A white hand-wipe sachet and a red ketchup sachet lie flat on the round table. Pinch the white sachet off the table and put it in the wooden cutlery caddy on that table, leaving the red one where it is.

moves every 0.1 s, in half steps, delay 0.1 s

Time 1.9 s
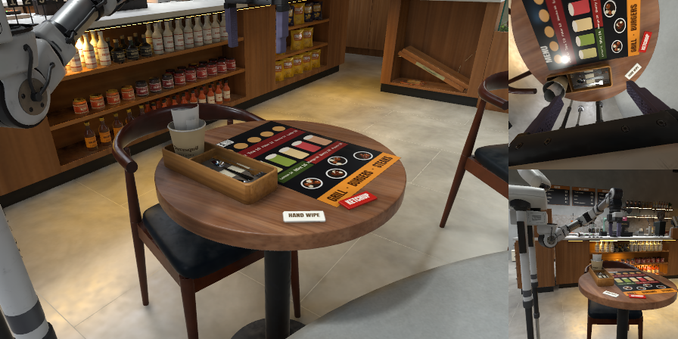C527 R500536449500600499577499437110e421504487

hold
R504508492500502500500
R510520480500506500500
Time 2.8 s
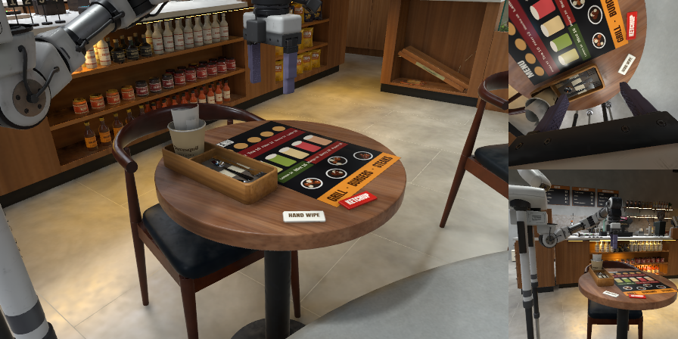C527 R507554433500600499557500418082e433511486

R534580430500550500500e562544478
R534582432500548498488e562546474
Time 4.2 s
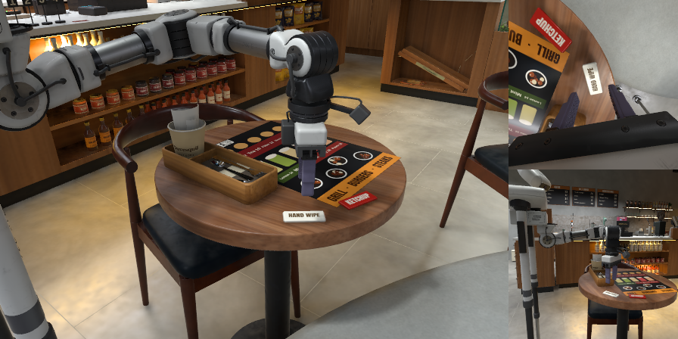C527 R520590405500600500499500400052e459531472

R498528500
R496550502
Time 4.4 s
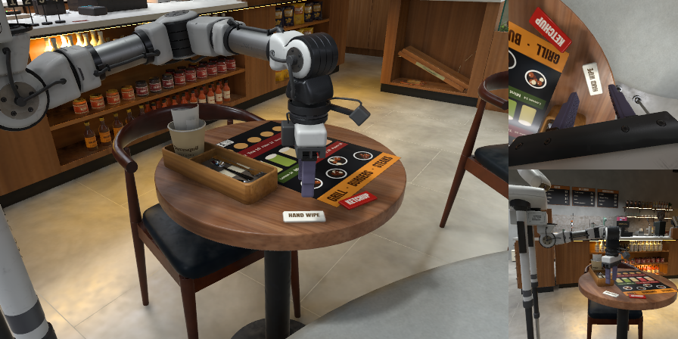C527 R520592405500600500499500400052e460533472

R498562502498502500500e500526504
R498562502e500528504
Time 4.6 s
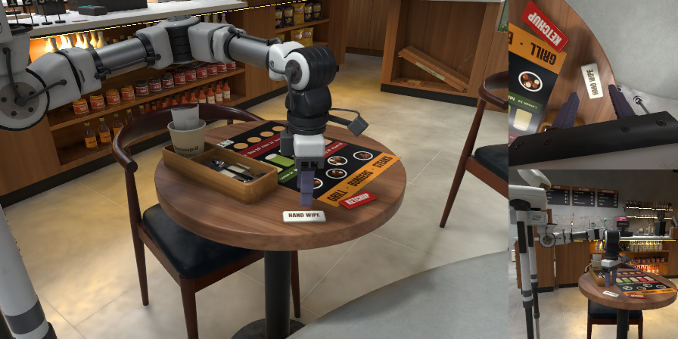C527 R520598405500600500498500400052e460536473

R500550500
R500534500
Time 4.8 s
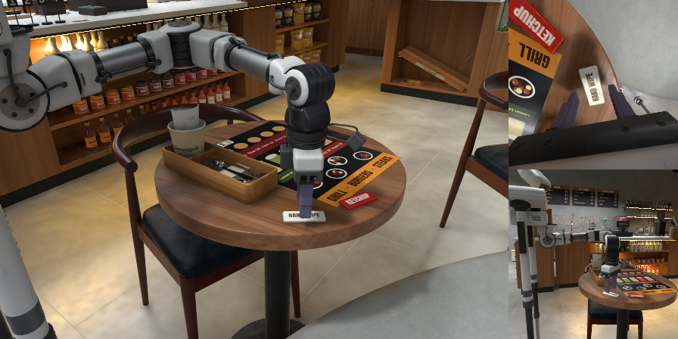C527 R520604406500600499498499400052e460538473

R500524500
R500514500
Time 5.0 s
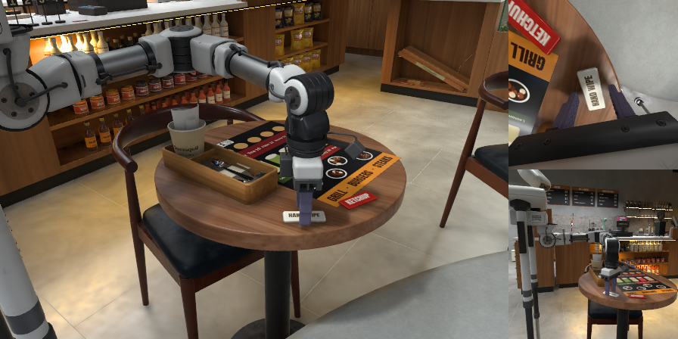C527 R520606405500600499498499400052e460540473

R500510500
hold
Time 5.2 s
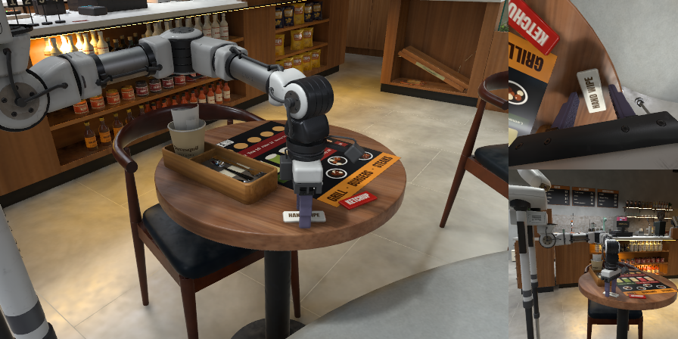C527 R520607405500600499498499400052e460540473

hold
R500500500500500500474
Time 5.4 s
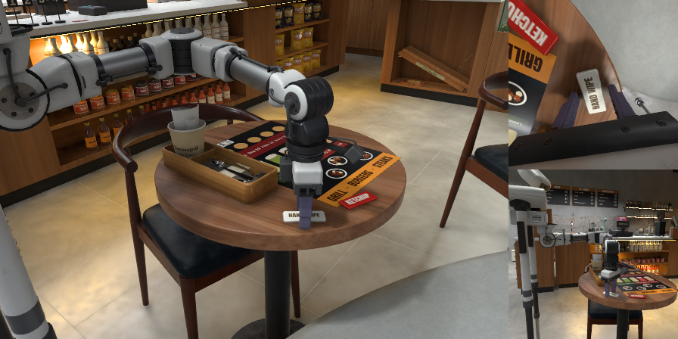C527 R520607405500600499498499400052e460540473

hold
hold
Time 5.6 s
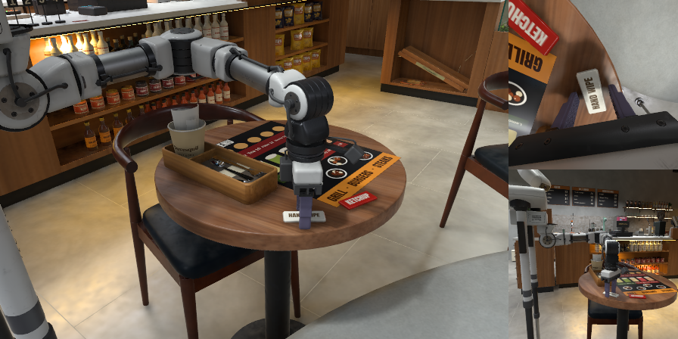C527 R520607405500600499498499400052e460540473

hold
hold
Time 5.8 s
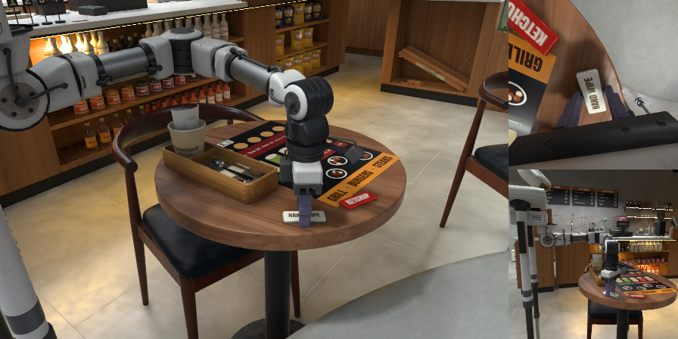C527 R520607405500600499498499400033e460540473

hold
hold
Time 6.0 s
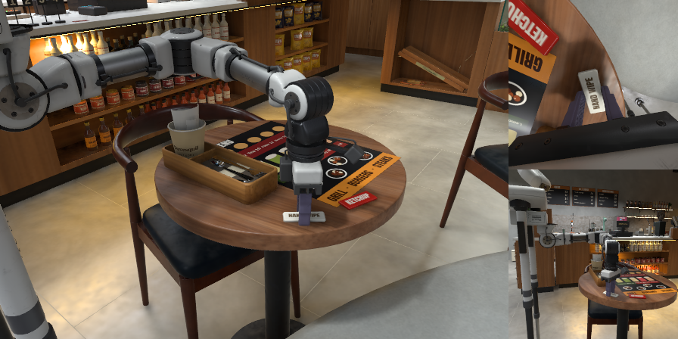C527 R520607405500600499498499400029e460540473

hold
R500484500
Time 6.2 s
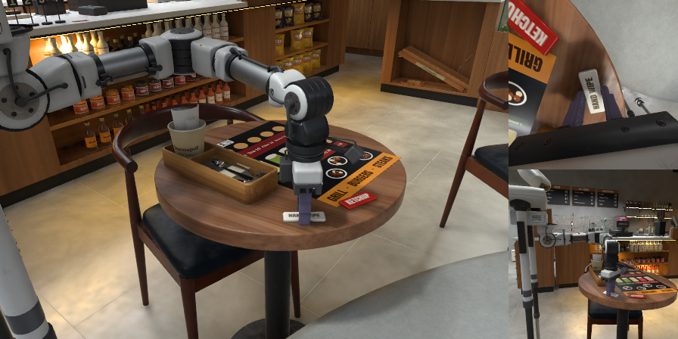C527 R520607405500600499498499400029e460540473

R498464500
R494436506e492462504
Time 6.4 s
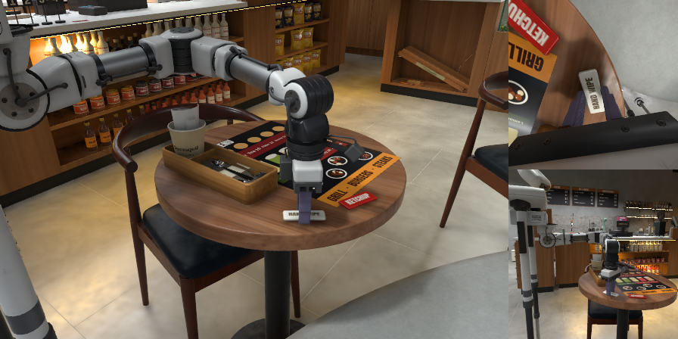C527 R520604405500600499498499400028e460539473

R486422514500506500500
R468424532500518500500
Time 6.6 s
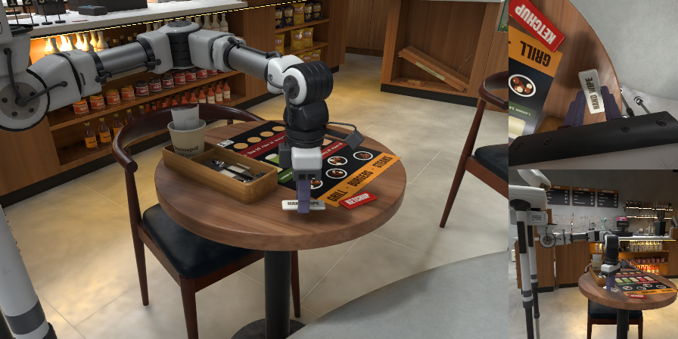C527 R519596407500600499497499400028e458534474

R448440548500532502500
R436462562500542502500e432484556
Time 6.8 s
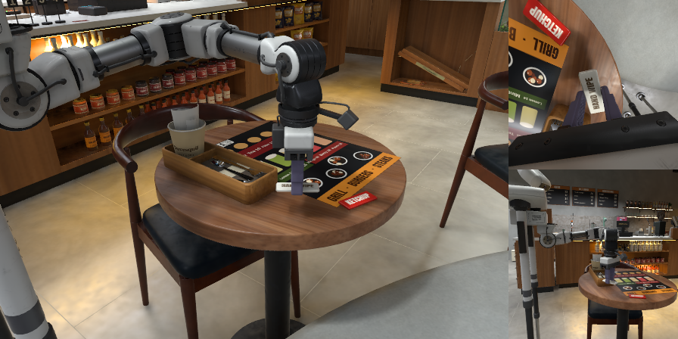C527 R514590411500600499486499401028e453532479

R430480566500548502500e424492558
R428494568500552500500e420504556
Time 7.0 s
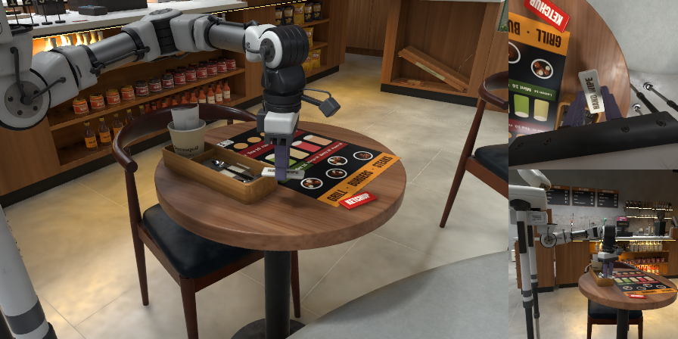C527 R507588418500600499470499405028e445531485

R428502568500552502500e416510554
R430508566500548502500
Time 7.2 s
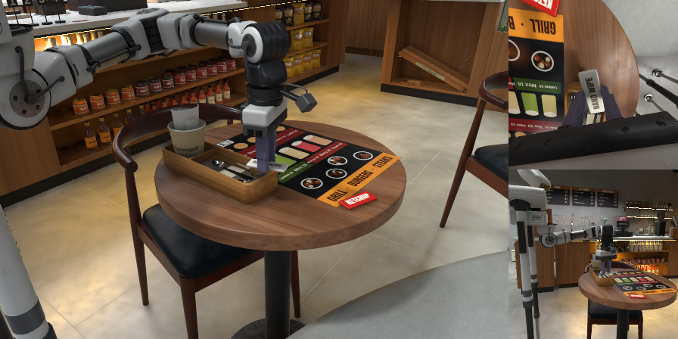C527 R501587423500600499457500410028e441531488

R436514562500540502500
R446524552500530502500
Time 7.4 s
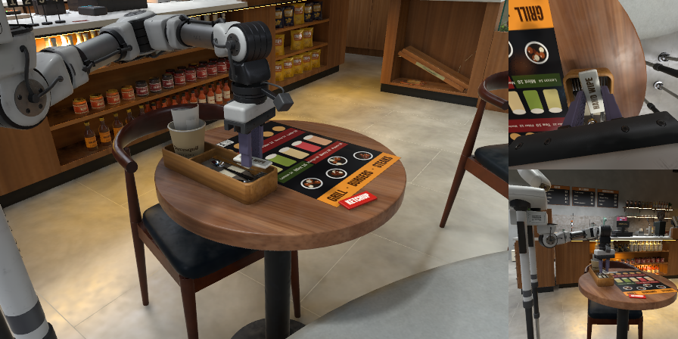C527 R493589431500600499441499420028e428534495

R458532542502522502500
R472536526
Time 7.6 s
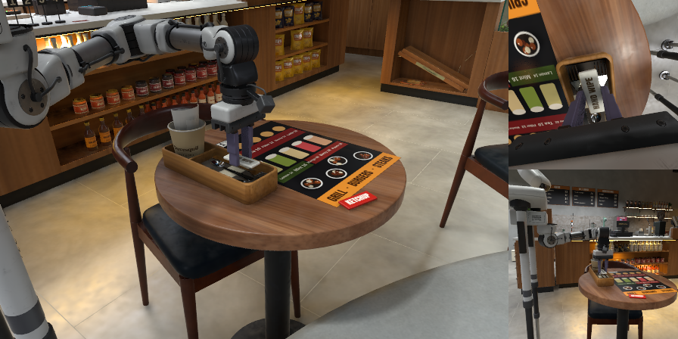C527 R488592436499600500434499425028e422537497

R486536514500504500500
R496532506e490508504
